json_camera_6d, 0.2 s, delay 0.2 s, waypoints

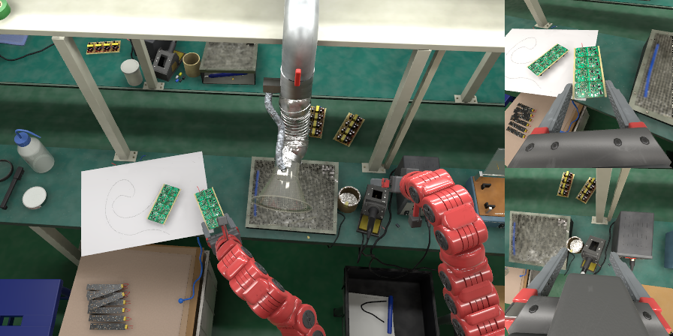R 364 41 1199, -6 -1 100, 99 8 6, 80. L -107 158 1340, -29 -33 90, 92 -34 17, 60. Camera 1320, -3 -48 -87
{"right": {"position": [0.364, 0.041, 1.199], "rotation": [0.085, -0.996, -0.005, 0.995, 0.085, 0.061], "gripper": 0.080}, "left": {"position": [-0.107, 0.158, 1.340], "rotation": [-0.254, -0.877, -0.407, 0.924, -0.345, 0.166], "gripper": 0.060}}

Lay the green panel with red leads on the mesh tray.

{"right": {"position": [0.364, 0.040, 1.199], "rotation": [0.083, -0.997, 0.003, 0.995, 0.083, 0.059], "gripper": 0.080}, "left": {"position": [-0.073, 0.151, 1.341], "rotation": [-0.129, -0.889, -0.439, 0.982, -0.177, 0.070], "gripper": 0.055}}
